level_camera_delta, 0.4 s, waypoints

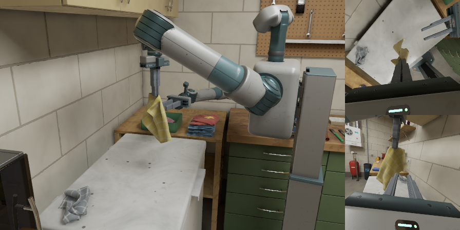R -42 399 1382, -56 2 -83, -83 0 56, 32. L -74 292 1237, 1 100 0, 73 0 68, 2. Base. Camera 665, 0 30 95, 100 -1 0

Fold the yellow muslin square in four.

R498499495498500501500 L502502500500494500502 B500500500
